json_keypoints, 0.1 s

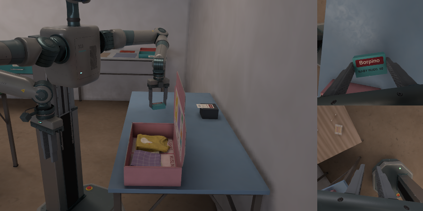R 297 -491 192, 0 0 -100, -98 17 0, 30. L 384 339 150, -1 2 -100, 71 71 1, 84. Base. Camera 1025 -1195 752, -36 87 -34, 92 39 3
{"right": {"points": [297.1, -491.1, 311.6, 321.9, -494.9, 191.6, 272.6, -486.2, 191.6]}, "left": {"points": [384.7, 336.7, 269.7, 420.1, 375.8, 150.1, 347.0, 302.4, 149.3]}, "base": [0.0, 0.0, 0.000]}

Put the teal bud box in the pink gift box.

{"right": {"points": [297.0, -491.2, 311.7, 321.8, -495.0, 191.7, 272.5, -486.3, 191.7]}, "left": {"points": [379.3, 281.3, 270.0, 417.3, 314.0, 149.8, 336.6, 253.0, 150.3]}, "base": [0.0, -0.1, 0.000]}
